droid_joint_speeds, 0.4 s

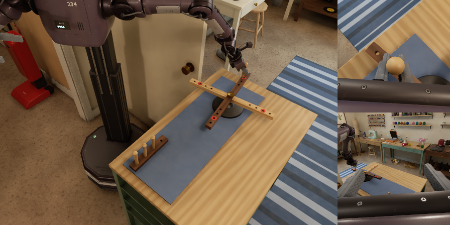R joints 44 44 -13 113 -65 36 -115, 444 -54 591, -3 100 -7, 100 3 5, 110. L joints -17 98 -106 75 22 -14 20, -101 804 142, -10 58 -81, 99 17 0, 15. Torso joints 912. Base. Camera 1090 529 1087, -66 -8 -74, -12 99 0

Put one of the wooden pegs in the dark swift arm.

[0.00, 0.00, 0.00, 0.00, 0.00, 0.00, 0.00, 0.00, -0.03, -0.13, -0.05, -0.20, 0.02, 0.04, 0.11, 1.00, 0.000, 0.000, 0.000, 0.000]
